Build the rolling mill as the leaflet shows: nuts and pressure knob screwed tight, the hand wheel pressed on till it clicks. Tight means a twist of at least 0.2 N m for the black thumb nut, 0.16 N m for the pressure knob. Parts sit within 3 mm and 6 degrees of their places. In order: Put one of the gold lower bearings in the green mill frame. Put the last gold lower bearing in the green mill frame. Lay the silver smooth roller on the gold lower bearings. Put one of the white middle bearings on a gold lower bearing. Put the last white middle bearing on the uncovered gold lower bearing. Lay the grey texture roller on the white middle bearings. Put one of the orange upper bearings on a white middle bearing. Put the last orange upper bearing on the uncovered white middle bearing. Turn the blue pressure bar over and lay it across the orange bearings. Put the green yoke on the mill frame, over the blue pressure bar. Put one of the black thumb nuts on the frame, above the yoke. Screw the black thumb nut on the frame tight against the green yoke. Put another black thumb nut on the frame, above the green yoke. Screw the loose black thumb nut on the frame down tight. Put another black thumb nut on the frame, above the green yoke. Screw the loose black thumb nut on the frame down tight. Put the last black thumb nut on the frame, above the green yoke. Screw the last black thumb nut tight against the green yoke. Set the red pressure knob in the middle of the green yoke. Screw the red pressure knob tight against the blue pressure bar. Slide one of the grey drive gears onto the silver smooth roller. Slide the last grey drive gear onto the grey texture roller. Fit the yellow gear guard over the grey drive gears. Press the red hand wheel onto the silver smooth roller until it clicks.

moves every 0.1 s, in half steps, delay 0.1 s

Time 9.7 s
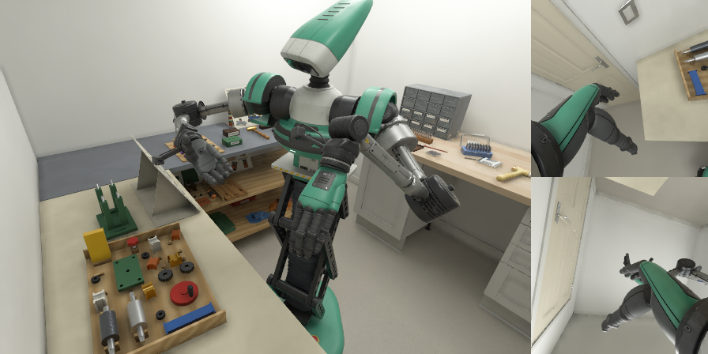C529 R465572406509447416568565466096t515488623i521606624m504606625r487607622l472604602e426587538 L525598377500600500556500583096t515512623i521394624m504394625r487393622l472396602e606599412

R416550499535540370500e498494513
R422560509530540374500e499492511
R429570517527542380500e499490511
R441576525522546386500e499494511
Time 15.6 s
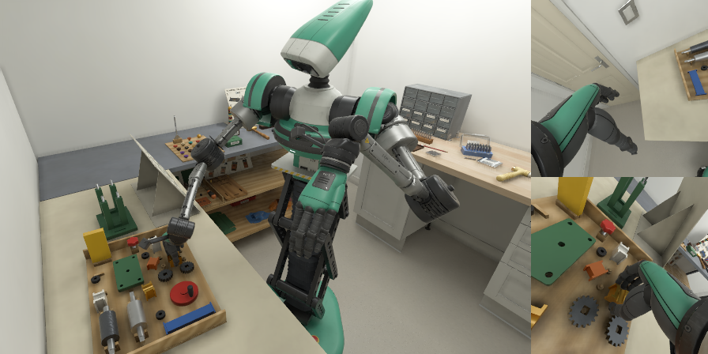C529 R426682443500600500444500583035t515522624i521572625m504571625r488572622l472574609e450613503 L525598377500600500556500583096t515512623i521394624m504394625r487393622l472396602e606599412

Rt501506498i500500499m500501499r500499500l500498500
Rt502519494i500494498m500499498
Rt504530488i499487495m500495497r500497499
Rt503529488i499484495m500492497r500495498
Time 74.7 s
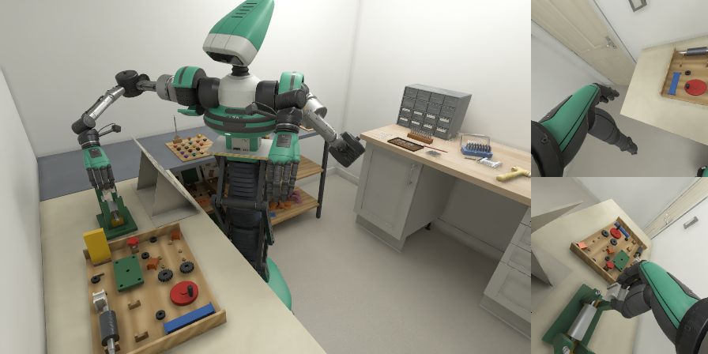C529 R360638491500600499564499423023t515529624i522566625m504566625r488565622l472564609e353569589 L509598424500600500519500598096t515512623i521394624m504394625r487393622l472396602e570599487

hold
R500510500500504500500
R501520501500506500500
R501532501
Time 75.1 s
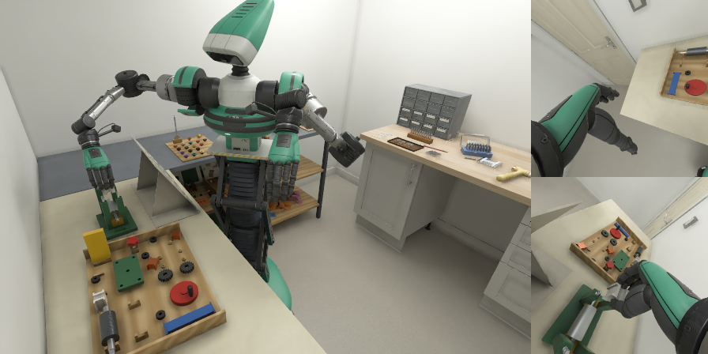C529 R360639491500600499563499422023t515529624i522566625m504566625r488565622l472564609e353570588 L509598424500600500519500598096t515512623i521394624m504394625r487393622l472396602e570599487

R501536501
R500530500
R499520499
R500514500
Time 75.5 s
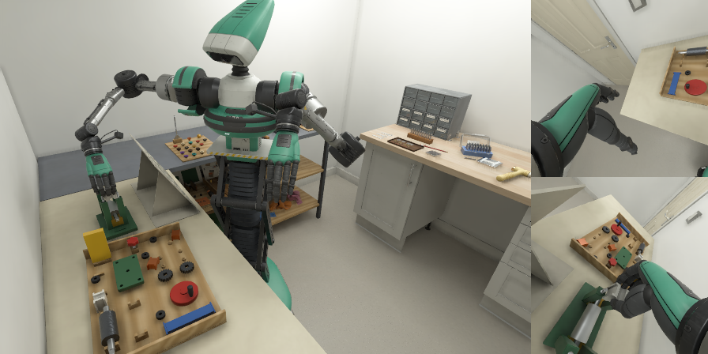C529 R360646491500600499561499421023t515529624i522566625m504566625r488565622l472564609e353570587 L509598424500600500519500598096t515512623i521394624m504394625r487393622l472396602e570599487

R501512501
Rt501531487i498481494m501490496r500494498
hold
hold
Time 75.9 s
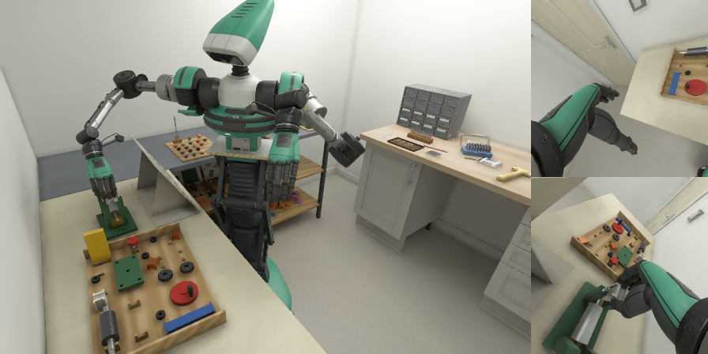C529 R360648491500600499561499421023t515529624i521566625m504566625r488565622l472564609e352570586 L509598424500600500519500598096t515512623i521394624m504394625r487393622l472396602e570599487

R499510501493502495500
R499522501488502492500
R499528501489500494500
R500528500
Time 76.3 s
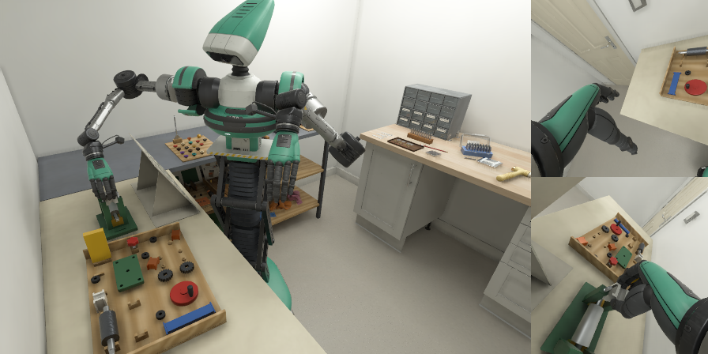C529 R360651491503600495561494421023t514528624i520566625m504566625r487565621l472564609e352570587 L509598424500600500519500598096t515512623i521394624m504394625r487393622l472396602e570599487

R501528499
R501530499
R501532499
R501532499
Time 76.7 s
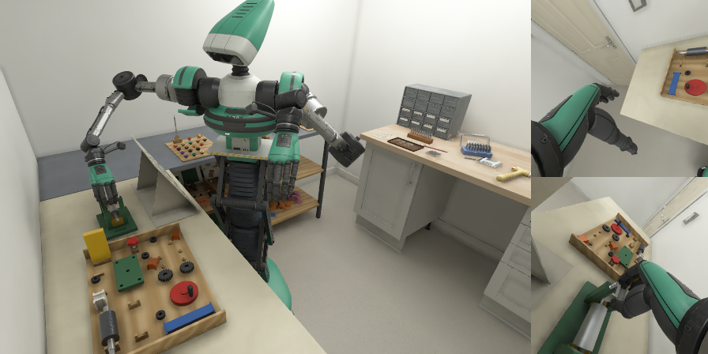C529 R360656491504600493561492421023t514528624i520566625m504566625r487565621l472564609e352571585 L509598424500600500519500598096t515512623i521394624m504394625r487393622l472396602e570599487

R500530500
R500528500500500500500
R501524499504500502500
R501522499505500503500
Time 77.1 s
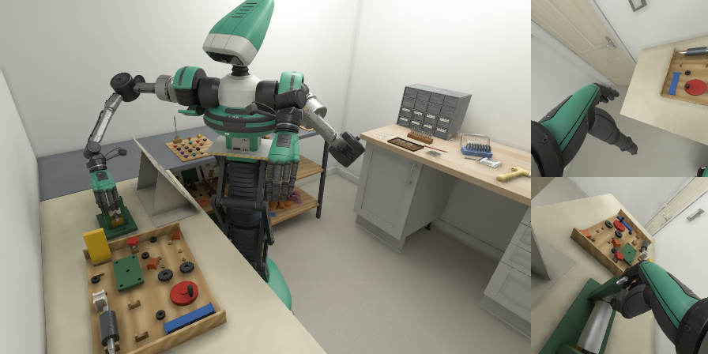C529 R360663491504600493561492421023t514528624i520566625m505566625r487565621l472564609e351572582 L509598424500600500519500598096t515512623i521394624m504394625r487393622l472396602e570599487

hold
hold
hold
R500500500t501524492i501486496m500492497r501496499
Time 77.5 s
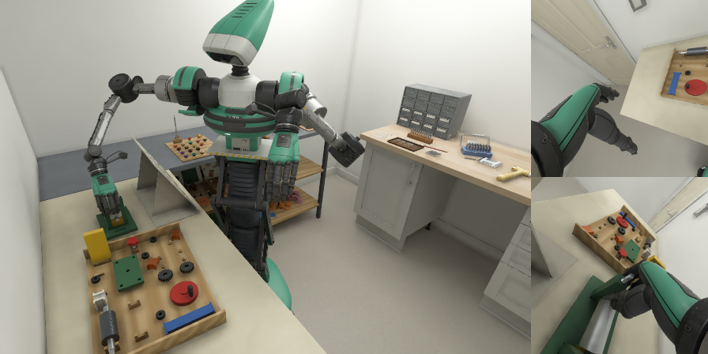C529 R360666491503600496561495421023t514528624i520566625m505566625r487565621l472564609e350572580 L509598424500600500519500598096t515512623i521394624m504394625r487393622l472396602e570599487

R501498499500498500500t500509498i500495499m500497499r500499500
R501488499503498503500t500499500i499500500m500501500r500501500l500501500
R501476499507500505500t500499500i499501500r500501500l500502500
R500454500t500499500i500502500m500502500r500502500l500503500
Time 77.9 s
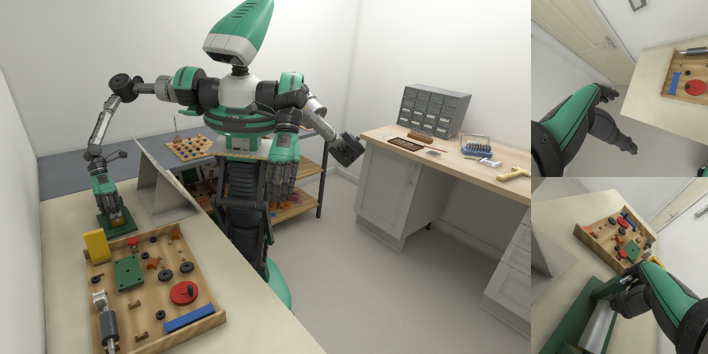C529 R361664491501600497562497421026t514526624i520567626m504567625r487566622l472564609e350572580 L509598424500600500519500598096t515512623i521394624m504394625r487393622l472396602e570599487

R500434500501502501500t500499500i500503500m500503500r500503500l500503500
R500410500t500495500i500506500m500506500r500507500l500507500
R500402500t500493500i501506500m500506500r500508500l500511500e510496539
R499432501
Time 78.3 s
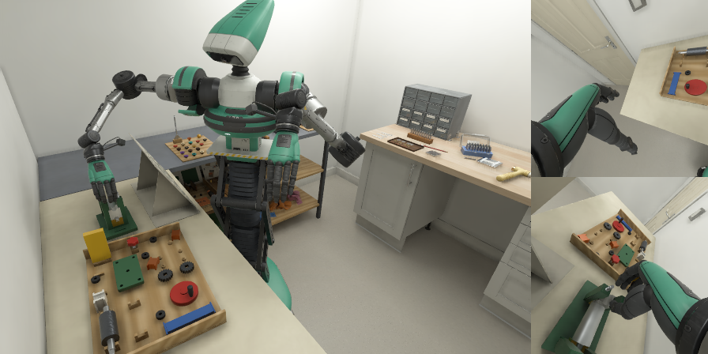C529 R360649491500600498561499421034t514523624i520572626m504572625r487571622l472570609e352570585 L509598424500600500519500598096t515512623i521394624m504394625r487393622l472396602e570599487

R500474500r501503500
hold
hold
hold
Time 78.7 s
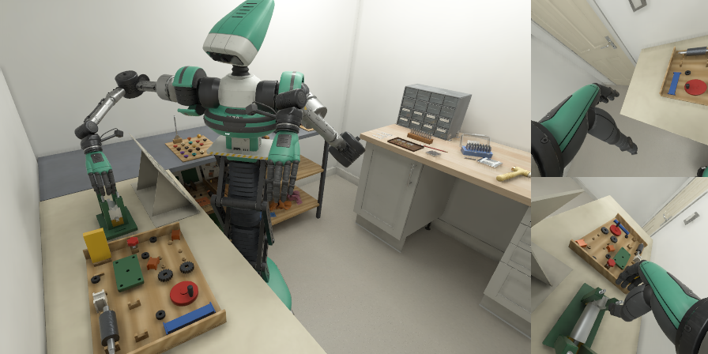C529 R360643491500600498561499421041t514519624i521575626m504575625r488575622l472577609e353570588 L509598424500600500519500598096t515512623i521394624m504394625r487393622l472396602e570599487

hold
hold
hold
R500476500
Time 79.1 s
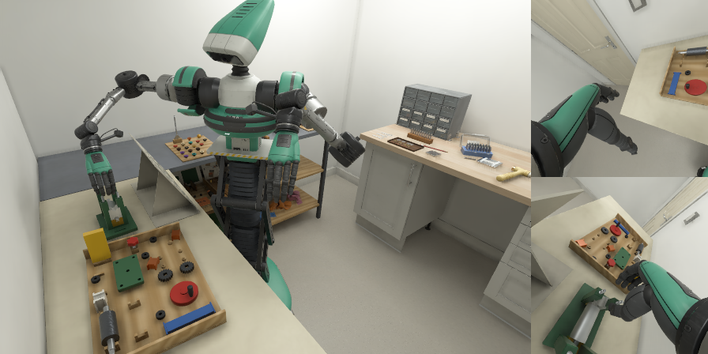C529 R360643491500600498561499421041t514519624i521575626m504575625r488576622l472577609e353570588 L509598424500600500519500598096t515512623i521394624m504394625r487393622l472396602e570599487

R500452500
R500438500
R500442500
R500464500
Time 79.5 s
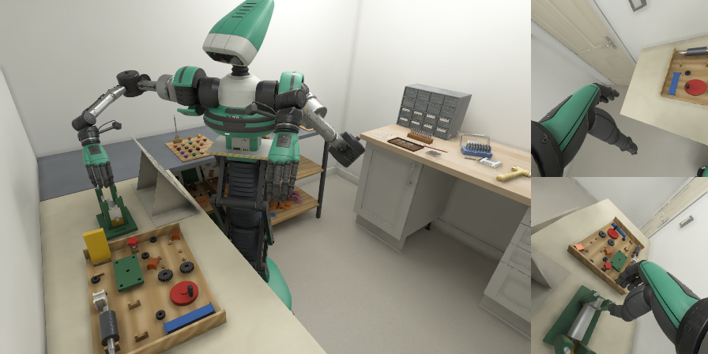C529 R360634491500600498561499421041t514519624i521575626m504575625r488576622l472577609e354570590 L509598424500600500519500598096t515512623i521394624m504394625r487393622l472396602e570599487

hold
hold
R500500500
hold
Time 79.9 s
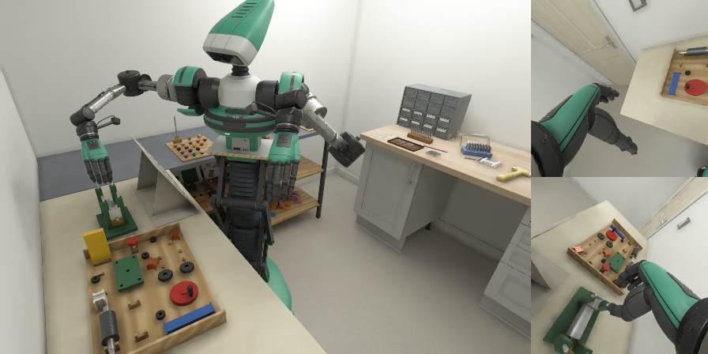C529 R360631491500600498561499421041t514519624i521575626m504575625r488576622l472577609e354569591 L509598424500600500519500598096t515512623i521394624m504394625r487393622l472396602e570599487

B503504497
B508511492
B513520487
R506498492 B519527482
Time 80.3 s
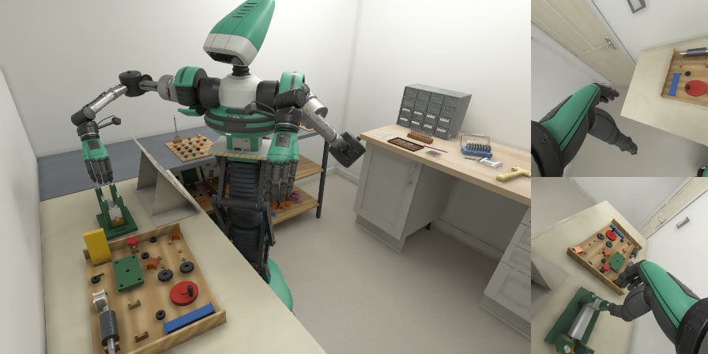C529 R361631491500600498560498420041t514519624i521575626m504575625r488576622l472577609e356569590 L508597422501600500521500598096t515512623i521394624m504394625r487393622l472396602e571599484

B524535477
B529541472
B533547469
B537551465
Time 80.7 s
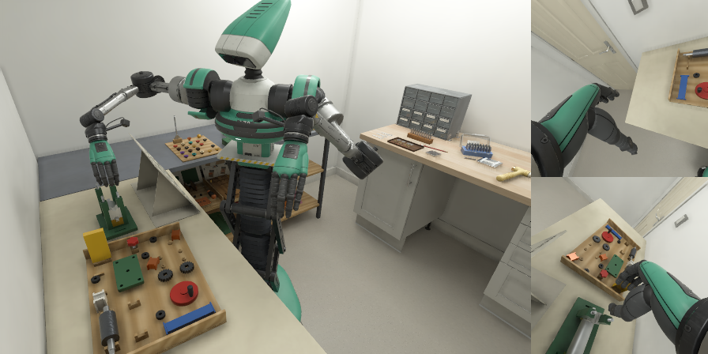C529 R370631485500600498554499416041t514519624i521575626m504575625r488576622l472577609e370569586 L513598405500600500528500596096t515512623i521394624m504394625r487393622l472396602e578599466

B539554463
B541556461
B542558461
B542558461
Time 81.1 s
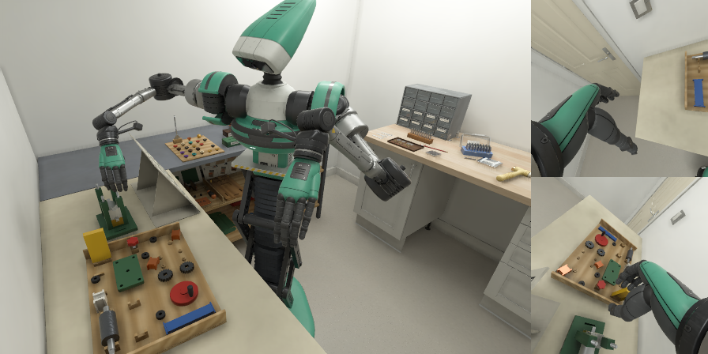C529 R382631476500600498545499411041t514519624i521575626m504575625r488576622l472577609e393569577 L515598381500600500538500592096t515512623i521394624m504394625r487393622l472396602e586599436

B541556462
B539554463
B536550466
B532545469
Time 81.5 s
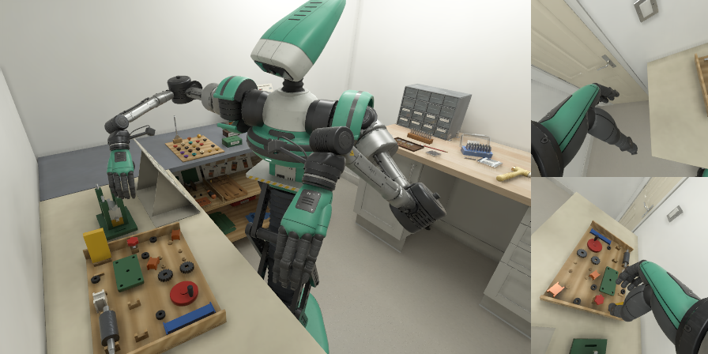C529 R394631465499600499535499406041t514519624i521575626m504575625r488576622l472577609e415569564 L515598356500600500548500588096t515512623i521394624m504394625r487393622l472396602e592599403

B528539473
B523533478
B518526483
B512518488
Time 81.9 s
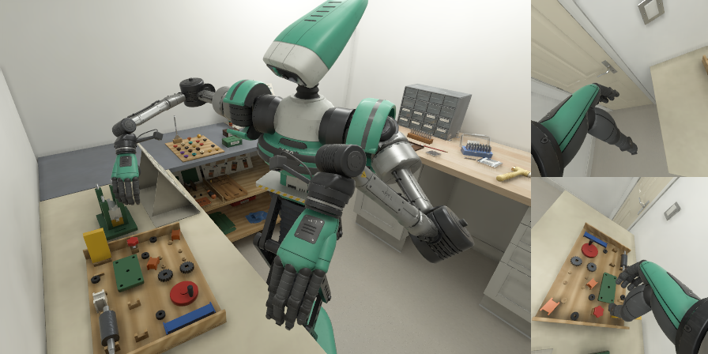C529 R400631457499600499528499404041t514519624i521575626m504575625r488576622l472577609e430569554 L514598340500600500554500584096t515512623i521394624m504394625r487393622l472396602e593599379

B506509494
hold
hold
hold
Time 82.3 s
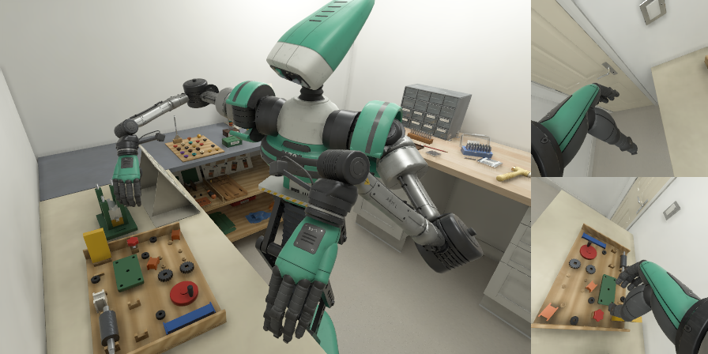C529 R402631456499600499526499403041t514519624i521575626m504575625r488576622l472577609e434569551 L513598337500600500556500583096t515512623i521394624m504394625r487393622l472396602e594599372

hold
hold
hold
hold
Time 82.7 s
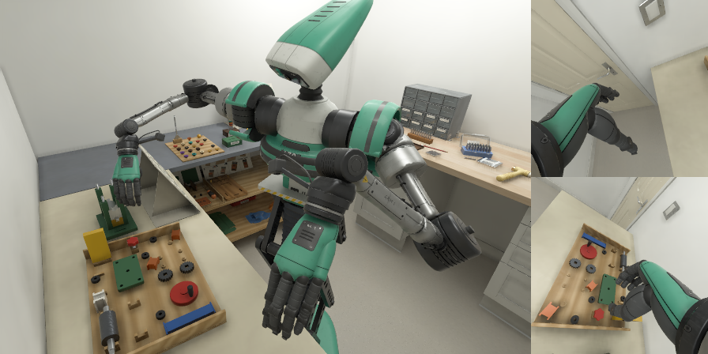C529 R402631456499600499526499403041t514519624i521575626m504575625r488576622l472577609e434569551 L513598337500600500556500583096t515512623i521394624m504394625r487393622l472396602e593599372

hold
R497504496500504500500
R490522466500522500500
R482542431500544500500
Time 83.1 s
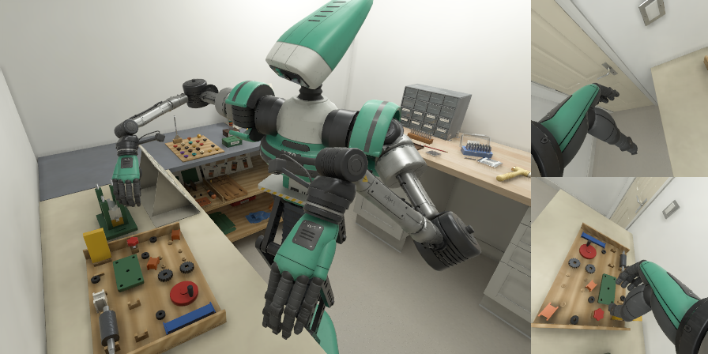C529 R401632456499600499523499403041t514519624i521575626m504575625r488576622l472577609e434569551 L513598337500600500556500583096t515512623i521394624m504394625r487393622l472396602e594599372

R478556409502556501500
R476560404502560501500
R476560404500562500500
R475558405497562501500
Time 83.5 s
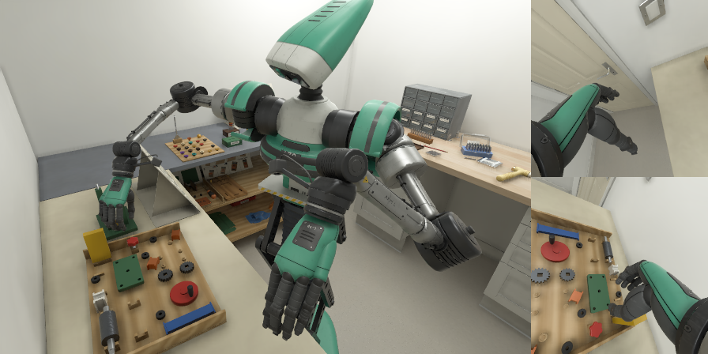C529 R396644437500600501484501401041t514519624i521575626m504575625r488576622l472577609e425571540 L513598337500600500556500583096t515512623i521394624m504394625r487393622l472396602e594599372

R476558404497562501500
R476558404498562504500
R476558404498562504500
R474558403499562502500e481540375
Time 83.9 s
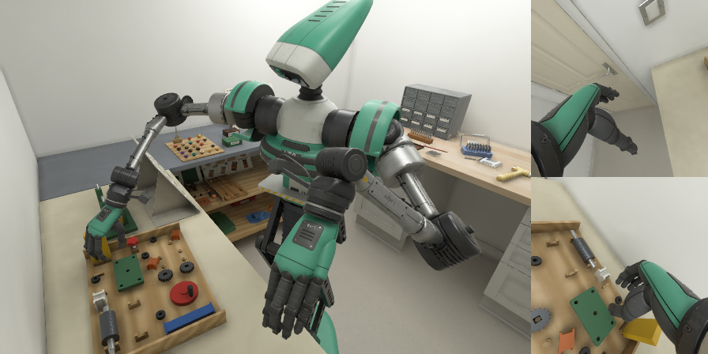C529 R392656418501600501443501418041t514519624i521575626m504575625r488576622l472577609e416577521 L513598337500600500556500583096t515512623i521394624m504394625r487393622l472396602e594599372

R475558405499560502500e492540369
R477550415500554504500
R487532449501536503500
R496510480
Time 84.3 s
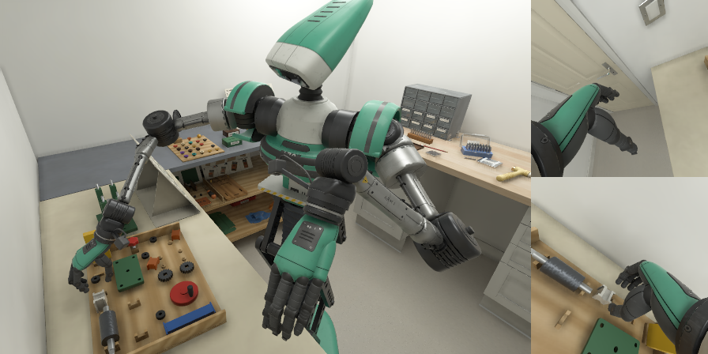C529 R387668400501600501416502446041t514519624i521575626m504575625r488576622l472577609e414586495 L513598337500600500556500583096t515512623i521394624m504394625r487393622l472396602e593599372

hold
R499498502
hold
hold
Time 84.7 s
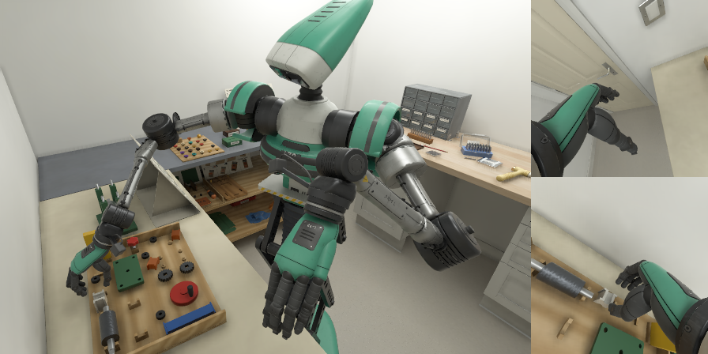C529 R386668399501600501414501448041t514519624i521575626m504575625r488576622l472577609e415587491 L513598337500600500556500583096t515512623i521394624m504394625r487393622l472396602e593599372

hold
hold
hold
R503500499
hold
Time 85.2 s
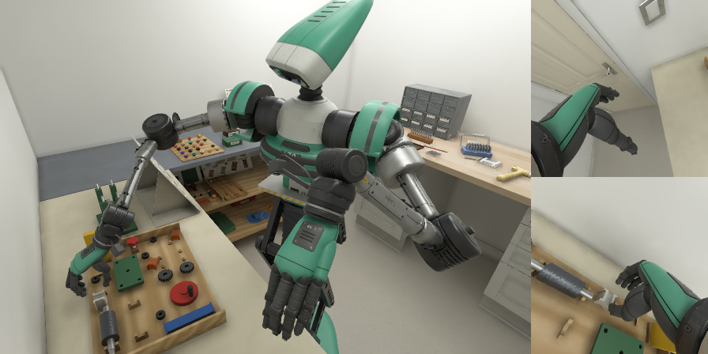C529 R386668399501600501414501448041t514519624i521575626m504575625r488576622l472577609e415587491 L513598337500600500556500583096t515512623i521394624m504394625r487393622l472396602e593599372

hold
hold
R502516501
R504534502498502499500
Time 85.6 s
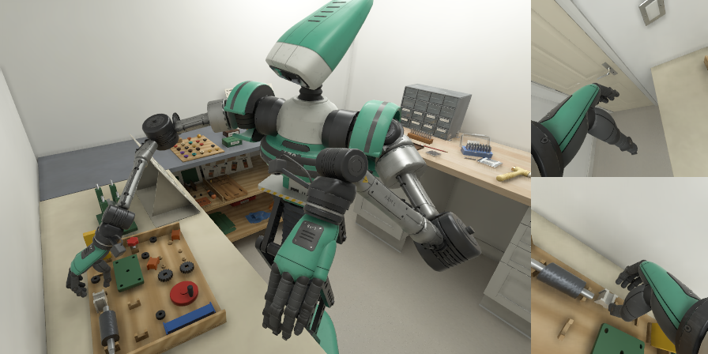C529 R387668398501600501414501448041t514519624i521575626m504575625r488576622l472577609e415587491 L513598337500600500556500583096t515512623i521394624m504394625r487393622l472396602e593599372

R504546502
R500544500
R500540500
R500530500
